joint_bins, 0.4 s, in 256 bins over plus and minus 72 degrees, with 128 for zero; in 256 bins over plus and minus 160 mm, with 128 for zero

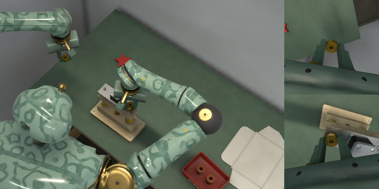R joints 127 43 -108 122 -103 96 -142, 418 -165 195, 1 0 -100, -13 99 0, 27. L joints 137 25 -119 96 148 -91 120, 506 120 239, 1 0 -100, -57 82 -1, 26. Torso joints 262. Base. Camera -310 -382 1578, 49 12 -86, 31 -95 4

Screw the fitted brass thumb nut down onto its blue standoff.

124 128 132 128 125 133 217 0 128 128 128 128 128 128 128 0 128 128 128 128
